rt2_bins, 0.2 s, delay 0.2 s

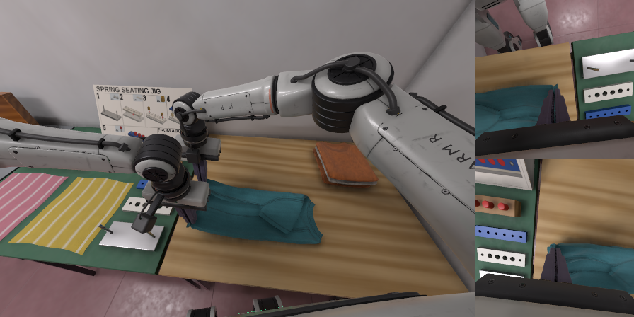R 489 71 841, -5 4 -100, -23 -97 -3, 3. L 358 99 841, 6 2 -100, 23 97 4, 5. Base. Head -7 46. Camera 150 -10 1282, 69 -8 -72, -12 -99 0

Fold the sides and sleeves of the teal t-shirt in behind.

0 128 128 142 130 127 128 252 128 129 142 130 128 128 249 128 128 128 128 128
